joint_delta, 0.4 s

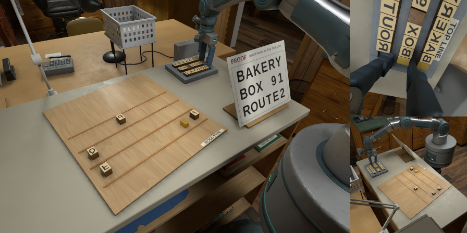R joints 25 69 47 1 63 77, 717 -319 35, 2 0 -100, 98 -21 2, 35. Torso joints 222. Base. Camera 140 489 514, 51 -55 -66, -72 -70 3

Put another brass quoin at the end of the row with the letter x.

R501484505497518501500 B500500500
